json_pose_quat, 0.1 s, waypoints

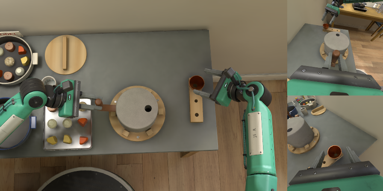R 640 -358 82, 22 74 -63, 96 -28 1, 72. L 483 -35 151, 15 -81 -57, -98 -18 0, 21. Base. Camera 278 -224 1348, 21 4 -98, 20 -98 0
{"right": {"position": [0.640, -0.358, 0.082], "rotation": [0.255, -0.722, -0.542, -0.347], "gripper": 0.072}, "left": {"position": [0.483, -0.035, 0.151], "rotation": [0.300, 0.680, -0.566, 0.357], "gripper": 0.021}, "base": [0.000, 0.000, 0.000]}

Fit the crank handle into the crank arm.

{"left": {"position": [0.483, -0.035, 0.138], "rotation": [0.298, 0.679, -0.570, 0.354], "gripper": 0.012}}
